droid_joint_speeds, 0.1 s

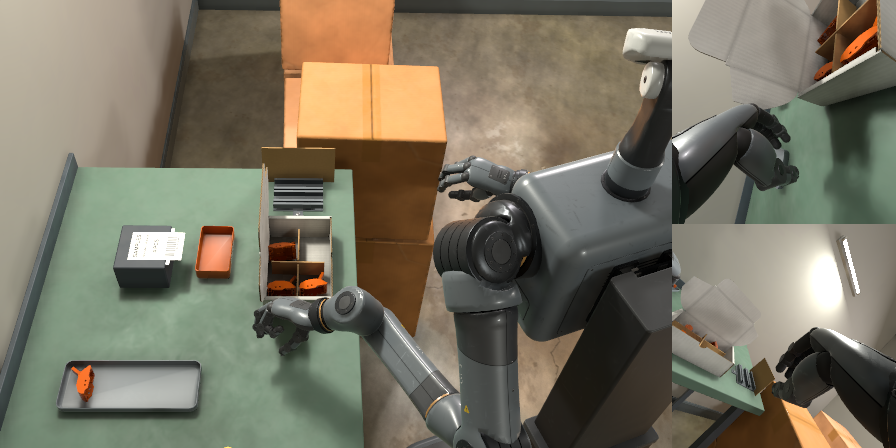R joints -7 36 -51 126 -19 -17 27, 420 36 205, 53 43 -73, 42 62 66, 14, tips 17 31 124, 25 62 124, 6 62 124, -13 40 67. L joints -50 13 -1 125 -40 -49 40, 262 473 88, -9 50 -86, -88 -44 -17, 37, tips 16 -20 123, 26 -74 125, 6 -74 125, -13 -40 66. Torso joints 812. Base. Camera -468 655 1332, 60 -24 -77, -35 -94 3

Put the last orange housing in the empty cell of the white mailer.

[0.03, 0.02, -0.01, 0.05, 0.01, -0.06, 0.01, 0.85, 0.000, 0.000, 0.000, 0.000, 0.000, 0.000, 0.000, 0.000, 0.000, 0.000, 0.000, 0.000, 0.07, 0.05, 0.68, -0.31, 0.72, 0.60, -0.03, 0.61, 0.000, 0.000, 0.000, 0.000, 0.000, 0.000, 0.000, 0.000, 0.000, 0.000, 0.000, 0.000, -0.018, 0.000, 0.000, 0.00]
